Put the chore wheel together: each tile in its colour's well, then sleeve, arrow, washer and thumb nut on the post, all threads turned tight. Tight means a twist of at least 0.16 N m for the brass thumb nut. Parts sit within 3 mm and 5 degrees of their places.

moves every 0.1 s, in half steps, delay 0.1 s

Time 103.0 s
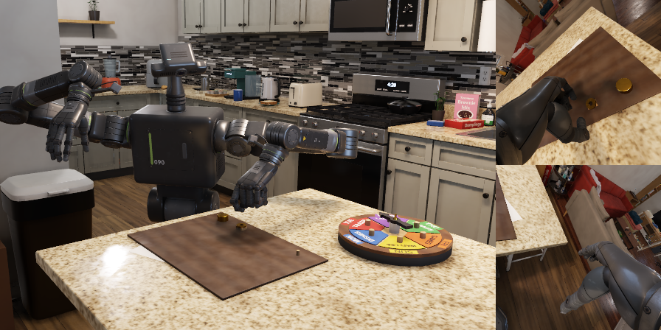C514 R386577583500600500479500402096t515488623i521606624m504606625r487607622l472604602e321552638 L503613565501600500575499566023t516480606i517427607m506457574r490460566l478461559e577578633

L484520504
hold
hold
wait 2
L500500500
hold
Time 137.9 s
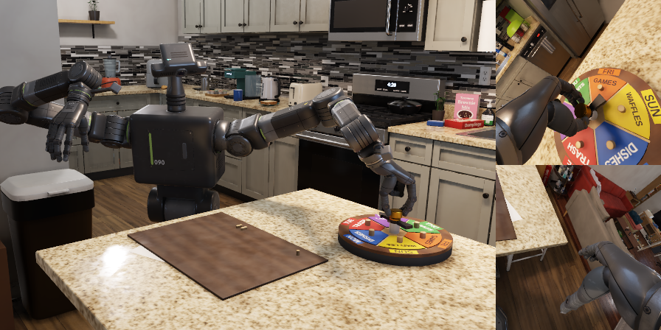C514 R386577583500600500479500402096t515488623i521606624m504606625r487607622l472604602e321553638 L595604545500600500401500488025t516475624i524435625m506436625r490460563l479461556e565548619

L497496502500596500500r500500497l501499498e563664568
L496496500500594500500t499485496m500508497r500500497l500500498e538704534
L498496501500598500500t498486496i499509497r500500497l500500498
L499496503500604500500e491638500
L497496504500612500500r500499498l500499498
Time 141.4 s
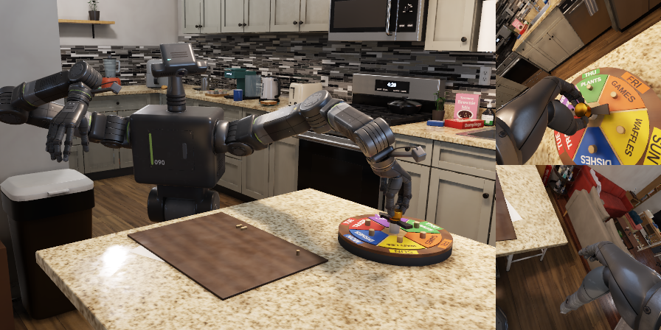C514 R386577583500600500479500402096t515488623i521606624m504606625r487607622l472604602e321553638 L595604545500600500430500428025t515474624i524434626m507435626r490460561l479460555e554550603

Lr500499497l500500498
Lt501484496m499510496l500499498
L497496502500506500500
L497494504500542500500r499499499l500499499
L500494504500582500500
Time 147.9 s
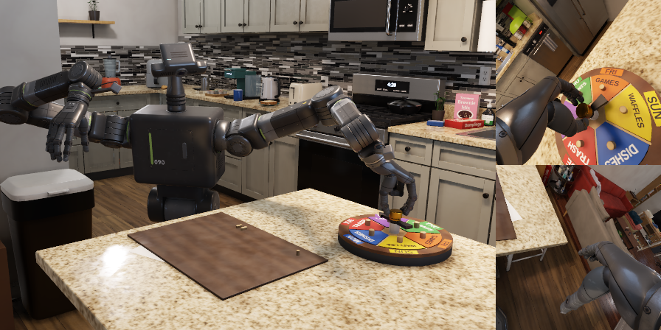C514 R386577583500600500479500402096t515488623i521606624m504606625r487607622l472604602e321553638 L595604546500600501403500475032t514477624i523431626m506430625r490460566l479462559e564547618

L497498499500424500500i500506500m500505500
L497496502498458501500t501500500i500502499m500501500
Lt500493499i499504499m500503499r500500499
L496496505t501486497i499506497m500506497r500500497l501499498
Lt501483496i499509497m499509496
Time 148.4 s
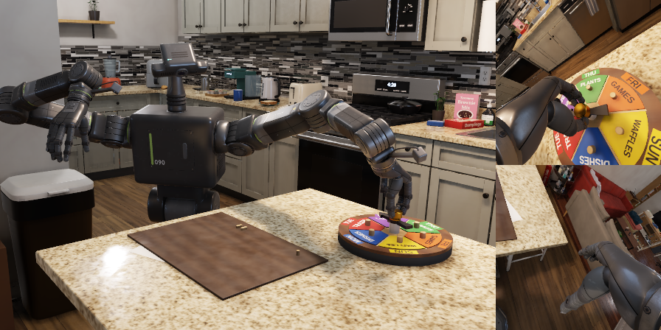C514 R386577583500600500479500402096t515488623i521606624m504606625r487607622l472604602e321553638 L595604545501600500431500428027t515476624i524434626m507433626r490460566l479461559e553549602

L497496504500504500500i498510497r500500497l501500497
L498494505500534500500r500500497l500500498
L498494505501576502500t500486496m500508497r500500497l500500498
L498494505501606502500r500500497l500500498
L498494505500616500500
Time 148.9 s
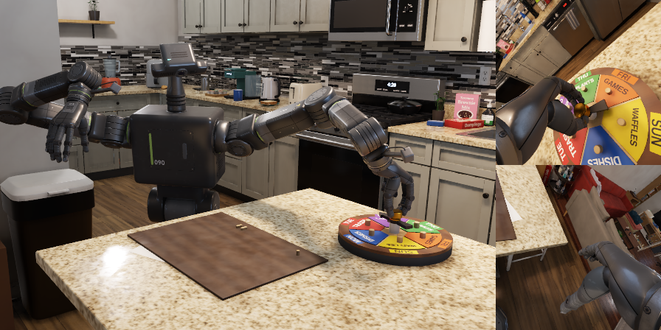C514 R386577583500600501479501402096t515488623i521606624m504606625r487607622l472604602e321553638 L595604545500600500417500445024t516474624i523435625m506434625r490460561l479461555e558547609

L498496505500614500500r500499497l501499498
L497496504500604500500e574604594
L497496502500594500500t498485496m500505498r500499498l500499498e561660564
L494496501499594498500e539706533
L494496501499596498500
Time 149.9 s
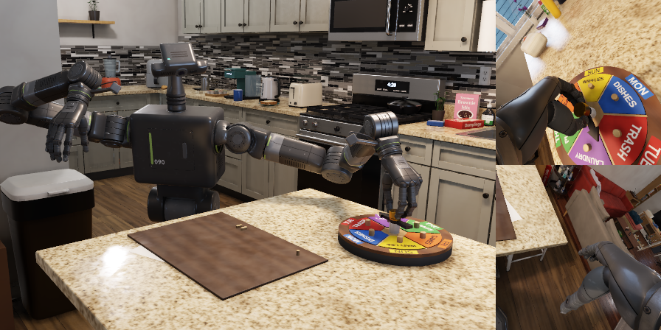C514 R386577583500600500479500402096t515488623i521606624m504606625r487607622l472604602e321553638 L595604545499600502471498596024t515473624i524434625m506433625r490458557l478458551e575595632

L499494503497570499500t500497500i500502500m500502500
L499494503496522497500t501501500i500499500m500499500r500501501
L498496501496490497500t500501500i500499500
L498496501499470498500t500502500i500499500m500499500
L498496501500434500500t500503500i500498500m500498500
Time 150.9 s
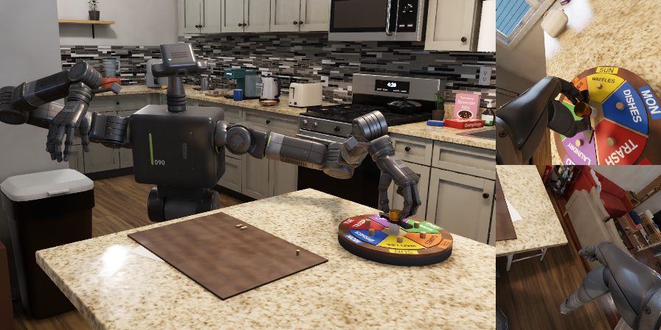C514 R386577583500600500479500402096t515488623i521606624m504606625r487607622l472604602e321553638 L595604545500600501428499569035t516478624i524428626m506428626r490459557l478458551e576592633

L502496503498404501500l501501506
L503496505498398501500r500500503l501501504e453300453
L498494501499392498500t499498501i500504500m500504500r500500504l501501505
L496494497499386498500t499496501i500506500m500506500
L495498496499386498500t500496500i500506500m500506500
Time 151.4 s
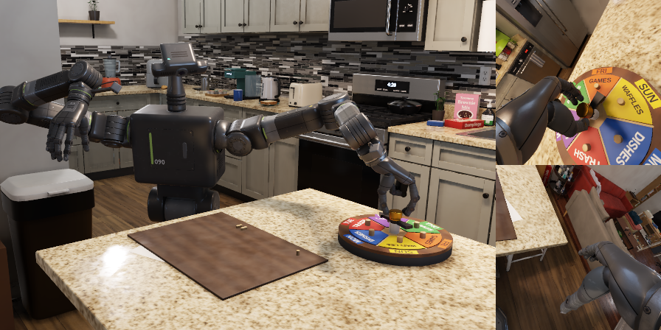C514 R386577584500600500479500402096t515488623i521606624m504606625r487607622l472604602e321552638 L595604546500600501401501489033t515478625i524429626m506430626r490460565l479461559e569552625

L496498497500396500500t500499500i500506500m500506500
L497498499500416500500i500506500m500506500
L497498502498452501500t501495499i499503499m500503499l500500499
L495496503498490501500t501488497i499505498m500505497r500500498l500500498
L497496504500542500500t502483496i498508497m499508496r500500497l500500497
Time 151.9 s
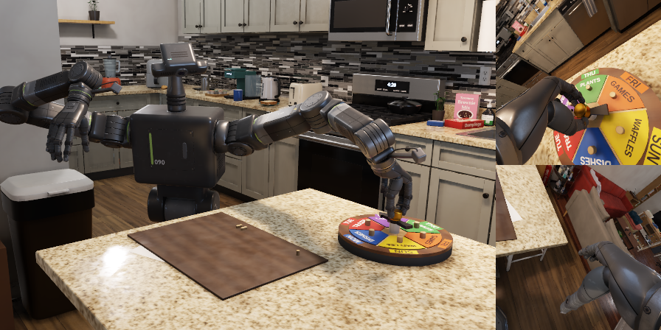C514 R386577583500600500479500402096t515488623i521606624m504606625r487607622l472604602e321552638 L595604545500600501429501429027t514476625i524435626m507434627r490460566l479461560e554550602

L500496504500586500500t501484496i498510497m499510496r500500497
L498494505500612500500r500500497l501499497e573496613
L498494505498618501500t499487497i499508498m500507497r500500497
L498496505500612500500t499485496m500507497r500500497l501499498e577578604
L497496504500606500500t498484495i499509497r500500497l500500498e572646583
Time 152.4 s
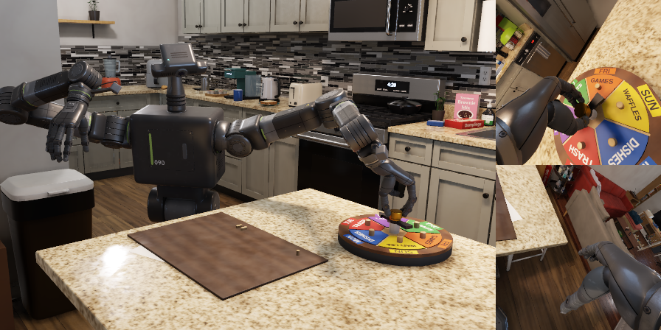C514 R386577583500600501479500402096t515488623i521606624m504606625r487607622l472604602e321553638 L595604545500600500400500496024t517474624i524435625m506435625r490460561l479460555e567550621

L497496502500602500500l500500498
L496496500500602500500t497484495m500508497r500499497l500500498e517708518
L496496500500602500500
L498496505500606500500
L498494505500614500500t499485496r499499499l500499499
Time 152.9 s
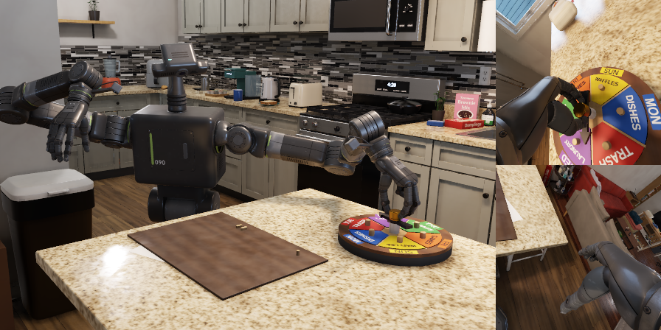C514 R386577583500600500479500402096t515488623i521606624m504606625r487607622l472604602e321553638 L595604545499600501426499567024t515473624i524435625m506434625r490459557l479460552e576590632

L500496504500620500500
L499496503500622500500t499487497i499507498m500508497r500499499
L499494503497584499500t500495499i500503499m500503499
L500494504498534501500t501500500i500499500m500499500r500501500l500501501
L499494503498494501500t500501500i500499500
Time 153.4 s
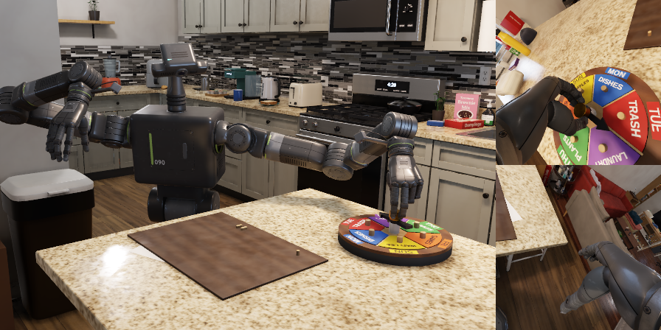C514 R386577583500600500479500402096t515488623i521606624m504606625r487607622l472604602e321553638 L595604545501600501509499600025t514474624i524435625m506434625r490458556l478459551e575592631

L497496504500476500500t499501500i500498500m500498500
L497496504500466500500t499502500i500498500m500498500
L499498503500462500500t500504500i500496500m500495500r500500501
L499498503500460500500t500503500i499495500m500495500r500500504l501501503e500510509
L498500501500460500500t501502500i499497500m500497500r500501504l501501504
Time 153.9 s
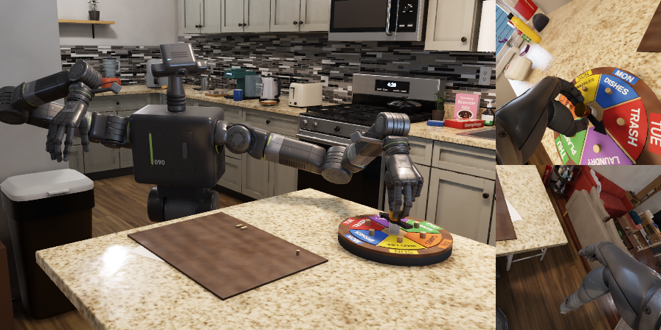C514 R386577583500600500479500402096t515488623i521606624m504606625r487607622l472604602e321553638 L595604545500600500489500599034t514478624i524430625m506428626r490459557l478460553e575595632

L498498501500458500500r500500506l500500502
L498496501500458500500r500500504l500500502
L497498502500460500500r500499503
L498498501500460500500m500501499r500500502l501500502
L498498501500460500500r500500502
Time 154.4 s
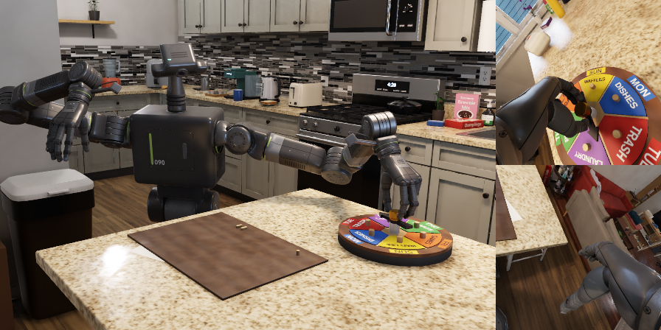C514 R386577583500600500479500402096t515488623i521606624m504606625r487607622l472604602e321553638 L595604545500600500458500591037t515479624i523427625m506426626r490460564l478461557e575596633

L498496501499460498500l500500502
L498496501499460498500
L498496501500460500500
L497498499500448500500l501500501
L496498500502432499500
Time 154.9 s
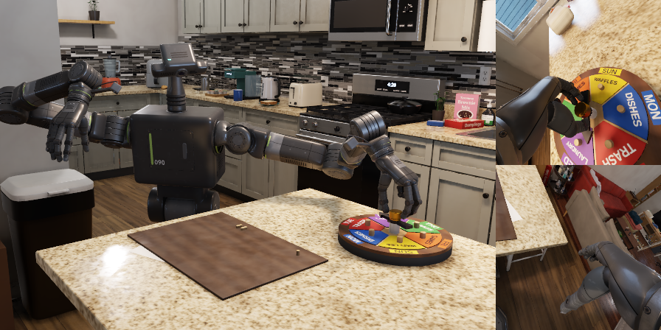C514 R386577583500600500479500402096t515488623i521606624m504606625r487607622l472604602e321553638 L595604545500600500427500569036t515479624i523427625m506427625r490460566l478461559e575592633

L499496503500418500500e499324498
L503494505500406500500e472296475
L499496503498400501500e441324437
L496496497497392499500t500495500i500505500m500504500
L496494497499386498500
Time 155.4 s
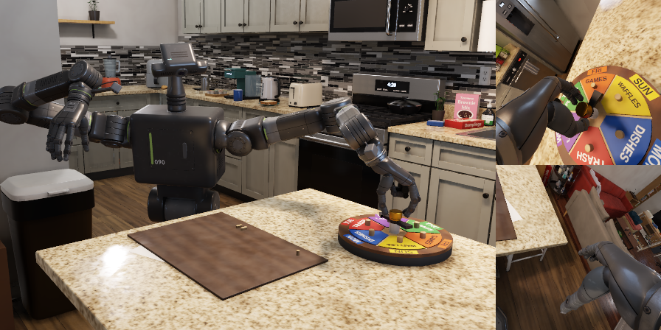C514 R386577584500600500479500402096t515488623i521606624m504606625r487607622l472604602e321553638 L595604546500600501400500501036t515479624i523428625m506428625r490460566l479461560e571555627

L496496497500388500500i500505500m500504500
L497498499500400500500t501501500i500505500m500504500
L497498502499428498500i501500500m500504500
L497498504500464500500i500499500m500504500
Lt500493499i499503499m500502499l500500499
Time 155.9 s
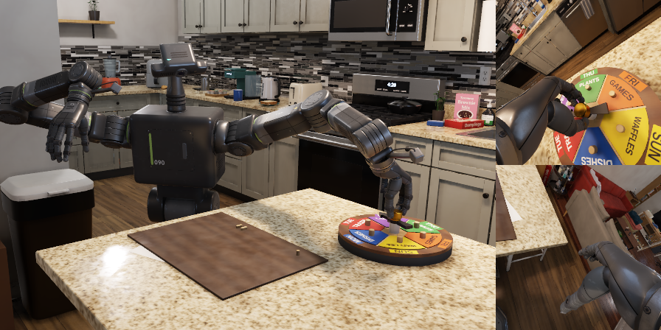C514 R386577583500600501479500402096t515488623i521606624m504606625r487607622l472604602e321553638 L595604545501600500429501429029t515477624i524433626m506433625r490460566l479461560e555550604

L497496504t501486497i499508498m500504498r500500497l500500497
Lt501485497i499509498m500505498
L498496501499508498500t500489497i499507498r500500497l501500497
L499494503500542500500i499508498r500500497l501499498
L500494504500582500500t500489497m500505498l501499498
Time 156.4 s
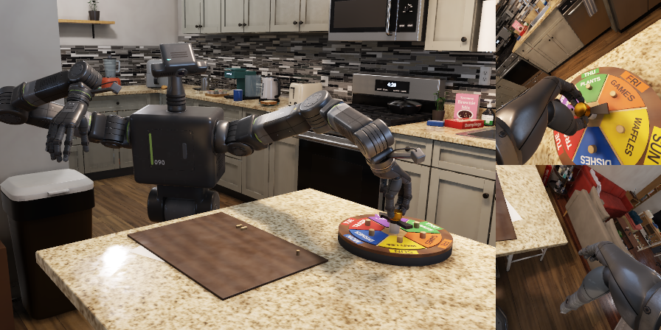C514 R386577583500600500479500402096t515488623i521606624m504606625r487607622l472604602e321553638 L595604545500600501428501431025t515474624i524433625m506434625r490460563l479461556e554550603

L500496504500606500500t501488497i499509498m500506498r500500497l500500498
L500496504498614501500t501486497l500500498
L499496503500612500500t501483496i498509498m500506498r500499497l500500498e576572606
L497496502500604500500m500505498l500499498e571632589
L496496500500600500500i498510497m500506498r500499498
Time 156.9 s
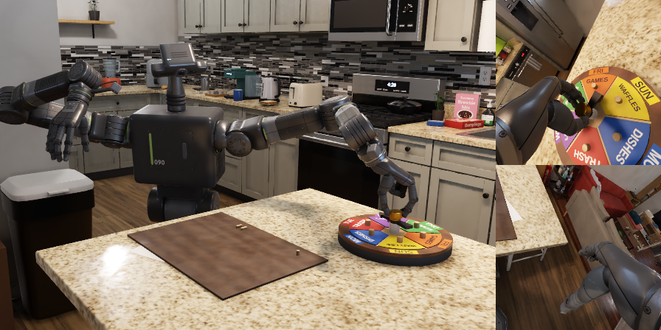C514 R386577583500600500479500402096t515488623i521606624m504606625r487607622l472604602e321553638 L595604545500600501401500513024t516474624i524434626m506435625r490459558l479460553e570554626

L496496500500598500500i498511497l500499499e521700520
L496496500500600500500t499484496r499499499l500499499
L500498504500608500500
L497498504500616500500
L497498504500620500500m500508497r500499499
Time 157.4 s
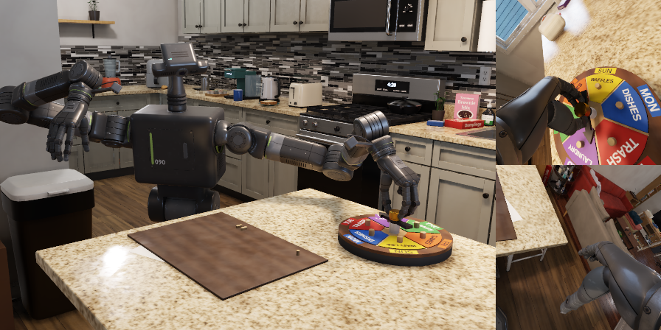C514 R386577583500600500479500402096t515488623i521606624m504606625r487607622l472604602e321553638 L595604545500600500438500578024t515473624i524433626m506434625r490458557l478458551e575594633

L497498502501622502500t501486496i499510497
L497496502500590500500t501494499i500505499m500504499
L497496504500540500500t501500500i500499500m500499500r500501501
L497496504500498500500t500501500i500498500
L497496504501476502500t500501500i499498500m500498500
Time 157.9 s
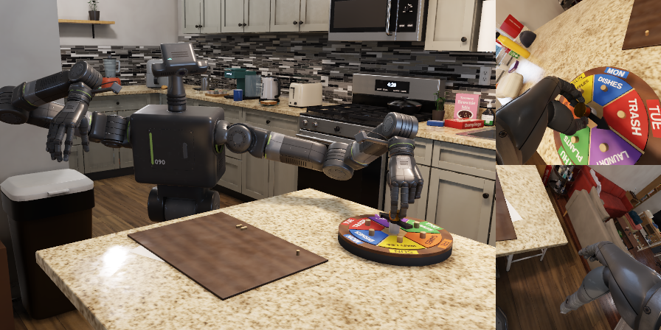C514 R386577583500600500479500402096t515488623i521606624m504606625r487607622l472604602e321553638 L595604545501600500511500599027t514475624i524433626m505433625r490458557l478458551e575592632

L497498504501446502500t500502500i499498500m500498500
L499498503501410502500t500503500i500496500m500496500
L498498501500386500500t501504500i500495500m501495500r500501502l500502504
L498496501499378498500i500497500m501497500r500501506l500501503
L497496499499390498500l501502505
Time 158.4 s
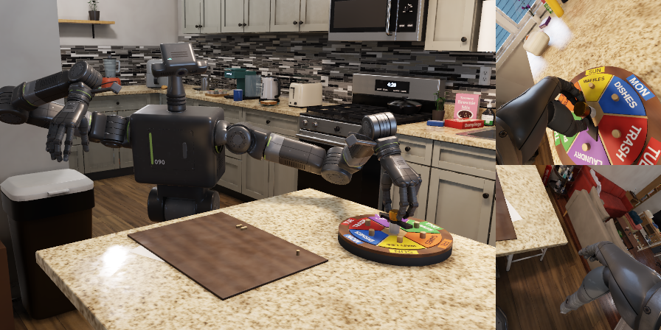C514 R386577583500600500479500402096t515488623i521606624m504606625r487607622l472604602e321553638 L595604545500600501449499586036t515478624i524427626m506427625r490459558l478460553e575596633

L497494499499408498500r500501504l500500503
L501496502500420500500r500500502l500500503e506348503
L503496505500420500500r500500502l500500502e484308493
L500496504498414501500r500500502e454310459
L498494501497406499500t500498500i500503500m500501500r500500502l501501502
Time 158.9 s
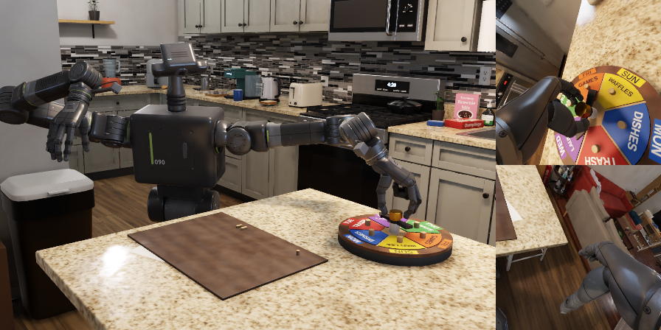C514 R386577583500600500479500402096t515488623i521606624m504606625r487607622l472604602e321553638 L595605546500600501404500527038t515479624i524427626m506427625r490460565l478460558e576568632

L496492497497396499500t500495500i500506500m500505500e427414403
L498496497499386498500i500506500
L496496497499392498500t500496500i500506500m500505500
L496500500500406500500t500501500i500506500m500505500
L497498502500440500500i500501500m500505500
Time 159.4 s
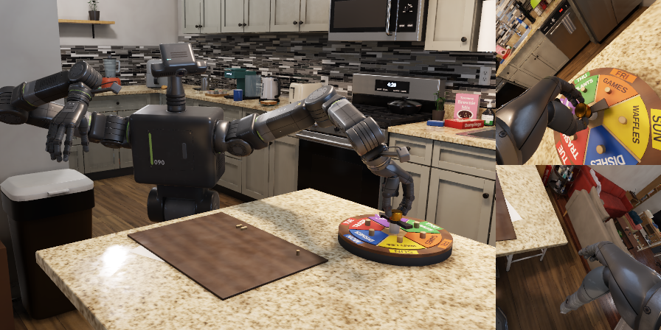C514 R386577583500600500479500402096t515488623i521606624m504606625r487607622l472604602e321552638 L595604545501600500418501443028t515476625i524433626m506432625r490460566l479461560e559547610

L497498504500476500500t501497500i500503499m500501500
L497496504498528501500t501490498i499506498m500503498r500500498l500500499
L498496505499576503500t502484496i499510497m500506497r500500497l500500497
L500496504501606502500t501485496r500500497l501500497
L500496504500614500500t500489497i498508498m500504498r500500497l501499497
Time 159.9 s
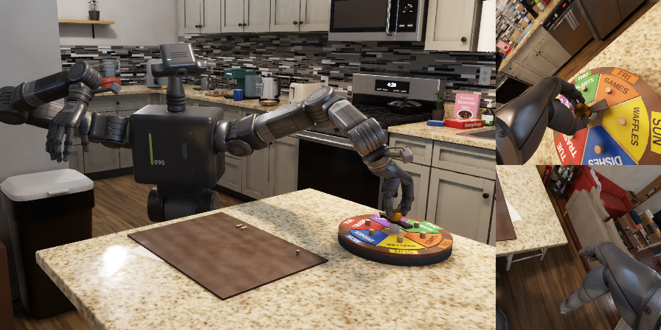C514 R386577583500600501479500402096t515488623i521606624m504606625r487607622l472604602e321553638 L595604545500600500412500453025t516474624i525434626m506434625r490460564l479461558e558547609

L499496503500612500500t499486496i498509497m500505498r500500497e576556611
L497496504500600500500t499484496i498510497r500500497l500500498e572602590
L497496502500590500500t499483496m500506498r500500497l500500498e560658565
L496496500500574500500i498511497l500500498
L497496502499554498500t499484496r500499497l500499498e513636507
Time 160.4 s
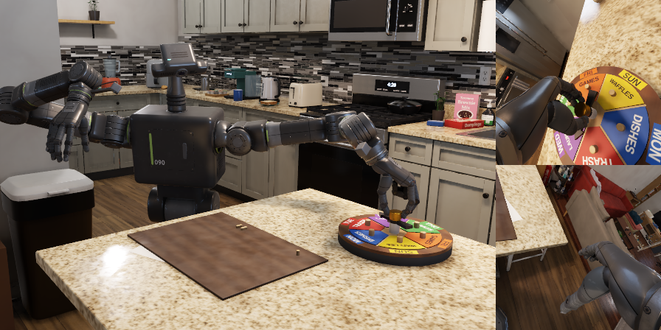C514 R386577583500600501479500402096t515488623i521606624m504606625r487607622l472604602e321553638 L595604545500600501405500530024t516474624i524434626m506435625r490460560l479460554e575565632

L497496502499540498500l500499498
L497496504500534500500t500486496i498510497m500506498
L497496504501532502500t500485496i498511497m500507498r500499499l500499499
L497496504500532500500
L497496504500532500500m500507497r499499499l500499499
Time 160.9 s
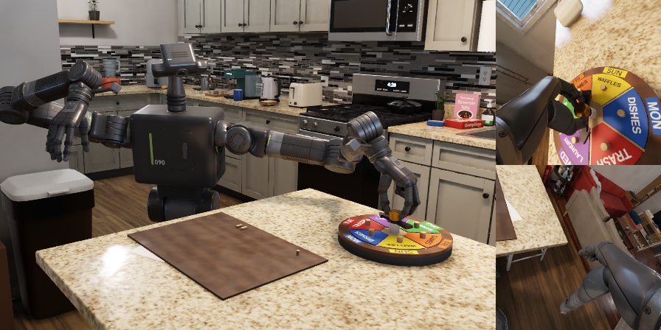C514 R386577583500600500479500402096t515488623i521606624m504606625r487607622l472604602e321553638 L595604545500600500424500565024t515473624i524434626m506434625r490459557l478459551e576588633

L497496504500538500500r499499499
L497496504501568502500
L497496504501600502500
L497496504501618502500
L497496504500614500500t501489497i499509498m500506498r500499500
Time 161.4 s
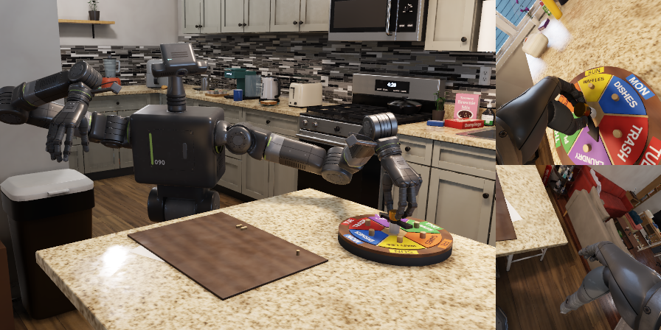C514 R386577583500600500479500402096t515488623i521606624m504606625r487607622l472604602e321553638 L595604545500600501470499595024t514473624i524434626m506434625r490458556l478458551e575596633

L497496504498574501500t500496499i500503499m500502499
L497494504498524501500t500501500i500499500m500499500r500501500
L498496501500490500500t500501500i499498500m500499500r500501500
L498496501500470500500t500502500i499498500m500498500
L498496501500436500500t500502500i500498500m500498500
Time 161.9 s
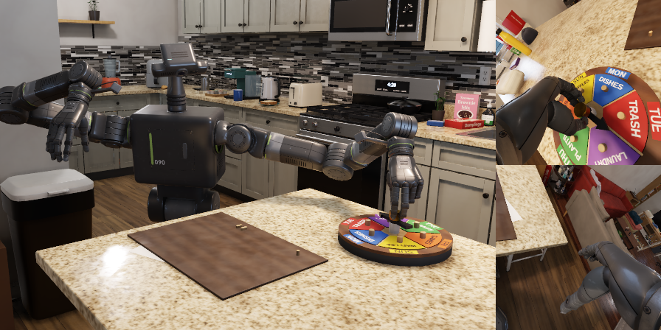C514 R386577583500600500479500402096t515488623i521606624m504606625r487607622l472604602e321553638 L595604545500600500506500600028t514475624i524432626m506432625r490458556l478458551e575593632

L498498501500400500500t501504500i500495500m500495500r500500501l500501501
L498498501500380500500r500501504
L497496499500380500500m501498500l501502505
L497496499500388500500r500501507l501501503
L498496501499400498500l501501506
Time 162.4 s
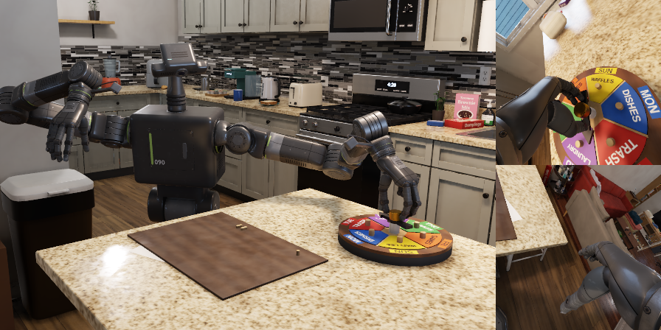C514 R386577583500600500479500402096t515488623i521606624m504606625r487607622l472604602e321553638 L595604545500600501429499571037t515479624i524427626m506427625r490459560l478460554e575593633

L503498505499404498500r500500504e489308488
L504496507500400500500r500500502l500501504e455302457
L498496501498394501500t500497500i500505499m500503500r500500502e431350417
L496492497497386499500t500495500i500507499m500505500r500500501
L495496496499384498500t500495500
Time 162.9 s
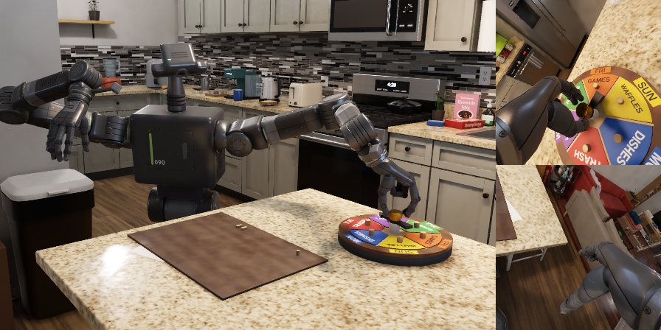C514 R386577584500600500479500402096t515488623i521606624m504606625r487607622l472604602e321553638 L595604546500600501400500492034t515478624i524429625m506429625r490460566l478461560e569553625

L496498497499394498500t500501500i500504500m500505500
L497498499499412498500i500504500m500505500
L497498502500448500500t501498500i499499500m500501500
Lt501491498i499501499m500503498r500500499l501500499
Lt501484497i499505499m499506497r500500497l501500497
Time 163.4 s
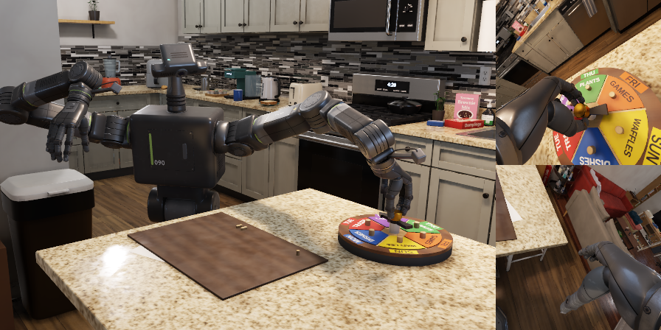C514 R386577583500600500479500402096t515488623i521606624m504606625r487607622l472604602e322553638 L595604545501600501430501428028t515476624i524433625m507433626r490460566l478461560e554550602

Lm499507497
L499494503500500500500t501491498m500506498r500500497l501500497
Lr500500497l501499497
Li499506498r500500497
Lr500500497l500500498
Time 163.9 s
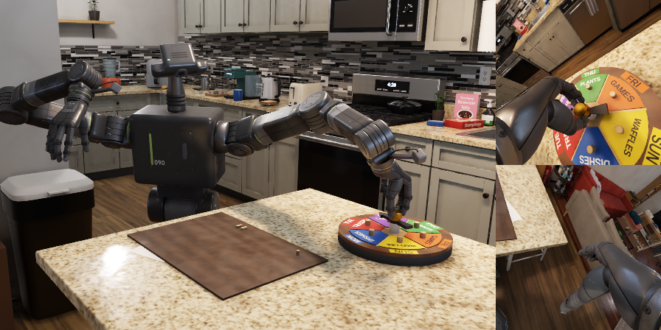C514 R386577583500600500479500402096t515488623i521606624m504606625r487607622l472604602e321553638 L595604545500600501430501428025t515473624i524433625m507433625r490460561l479461555e553550602

Lr500499497l500500498
hold
L497494504
Lt500490498i499505499r500499498l500499499
hold
hold
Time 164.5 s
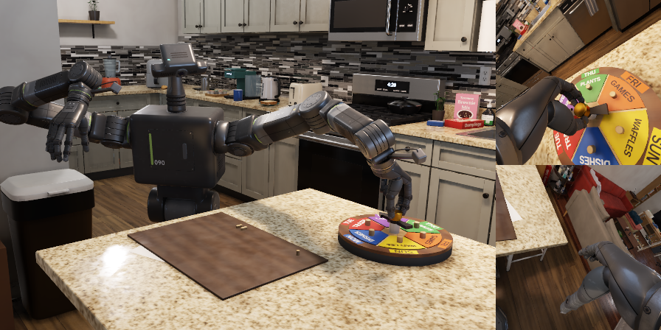C514 R386577583500600500479500402096t515488623i521606624m504606625r487607622l472604602e321553638 L595604545500600501430501428025t515474624i524434625m507433625r490459558l479460553e554550602

L497494504500534500500t501485496i499508498m499507497r499499499l500499499
L497494504500570500500t501483495m499508497
L497494504498590501500t501482495i499510498m500510497r499498499
L500494504498592501500t501481495i498510497m500510497
L500494504500592500500t501480494i498511497
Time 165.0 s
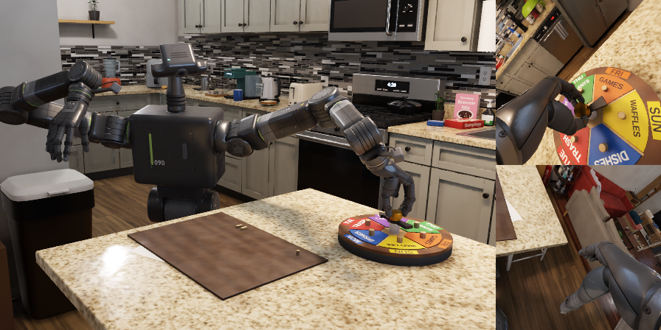C514 R386577583500600501479500402096t515488623i521606624m504606625r487607622l472604602e321553638 L595604545500600501409500459024t516473624i524434625m506434625r490458556l478459551e561548613

L499494503500590500500t501477493m500510496
L499494503500576500500t501475491i498512496m500511495
L499494503500562500500t501473491i498513496
L500494504500552500500e532596532
L498494501500550500500e524652514
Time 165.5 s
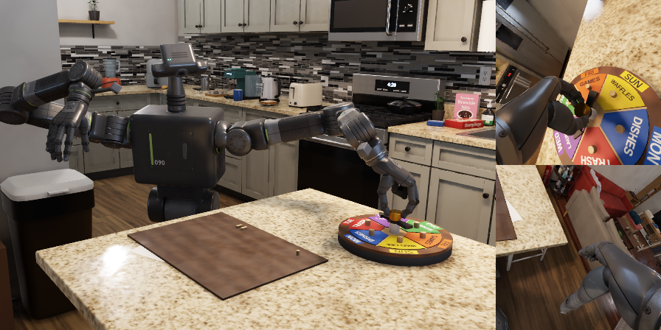C514 R386577583500600500479500402096t515488623i521606624m504606625r487607622l472604602e321553638 L595604545500600501405500531024t517474624i523434625m507435625r489457556l478459551e574559631

L496494500500548500500t499473491e507672487
L496494500500548500500
L497494504500546500500
L497494502499544498500t496474491
L498494501499540498500
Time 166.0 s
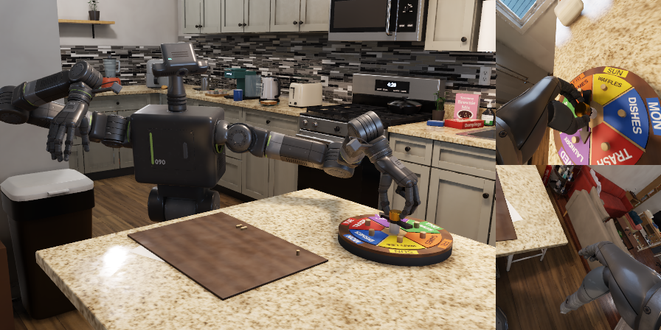C514 R386577583500600500479500402096t515488623i521606624m504606625r487607622l472604602e321553638 L595604545500600501424500565023t520473624i523433625m506435625r489457556l478459551e575591631

L498496501500496500500
Lt493475490m500511496
hold
hold
hold
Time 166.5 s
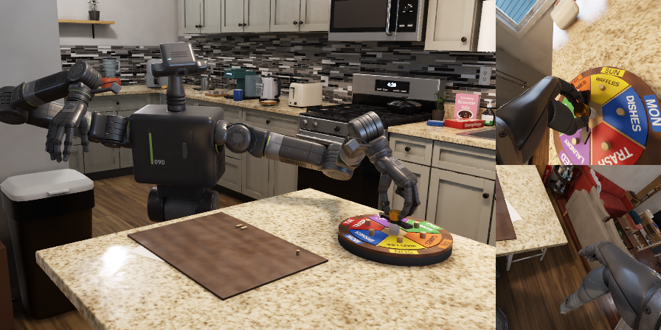C514 R386577583500600500479500402096t515488623i521606624m504606625r487607622l472604602e321553638 L595604545500600501425500566023t517473624i523435625m506434625r489457556l478459551e575593631

L499494503500502500500t496478493i499511497m500511497
Lt498491498i500505499m500504499
L499490503t500501500i500499500m500499500
L499488503
L497478504t499501500i499498500m500498500
L497468504t499501500i499498500m500498500
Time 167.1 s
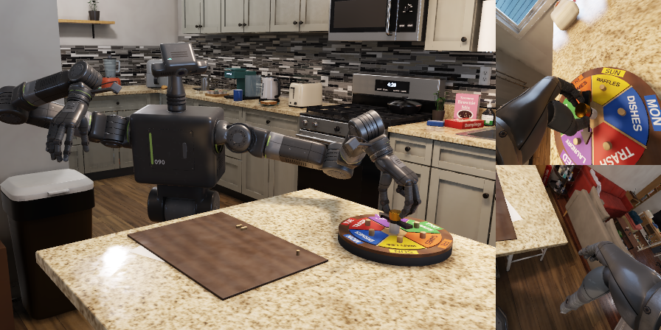C514 R386577583500600500479500402096t515488623i521606624m504606625r487607622l472604602e321552638 L595603545500600501425500566028t517475624i524433626m506433625r489457556l478459551e575592631

L497450502t499504500i500496500m500496500
L498436501t499507500i500493500m500493500r500501502l501502503
L499422503t499506500r500502506l501502505
L499418503r500501504l500501504
L498428501t499501500r500501506l500500502
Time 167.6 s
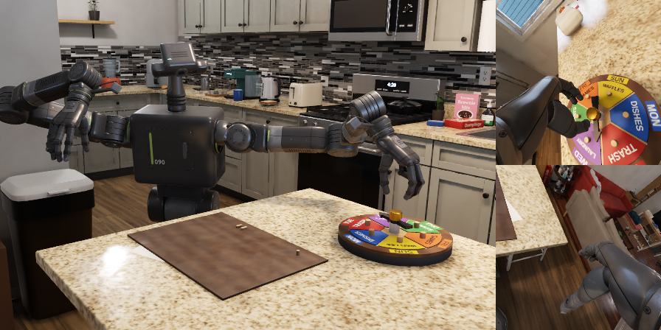C514 R386577583500600500479500402096t515488623i521606624m504606625r487607622l472604602e321553638 L595592545500600501425500567040t516481624i523426626m506426625r490458559l479460554e577576633

L497446499r500501505l500500502
L497472499r500502504
Lr500500502
Lr500500501l501500502
hold
